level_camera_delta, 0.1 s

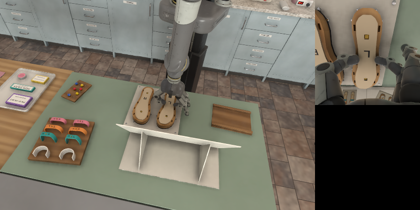R 108 804 721, -1 100 2, 98 1 -21, 37, tips 0 -32 158, 30 95 176, 0 28 160, -30 95 176. Base. Camera 847, 4 75 66, 100 -6 0

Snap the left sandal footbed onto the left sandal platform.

R500501500500500500504t500497500i500500500m500502500r500501500
